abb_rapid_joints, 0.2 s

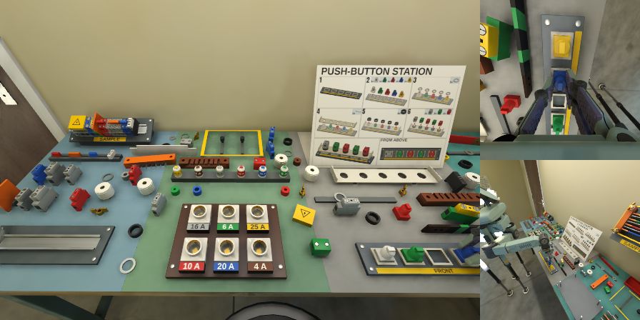R joints 95 105 -84 99 -74 93 71, 591 -346 48, 0 1 -100, -91 -41 0, 20. Torso joints 570. Base. Camera 232 31 484, 67 27 -69, 38 -93 0
MoveAbsJ [95.0,104.8,-84.0,99.4,-74.1,93.3,71.3], vmax, fine, tool0;
g_MoveTo 19.7;
Set_torso [569.7];
Set_base [0.0,0.0,0.0];

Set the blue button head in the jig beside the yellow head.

MoveAbsJ [95.0,104.8,-84.1,99.5,-74.2,93.2,71.4], vmax, fine, tool0;
g_MoveTo 29.9;
Set_base [0.1,-0.2,0.0];
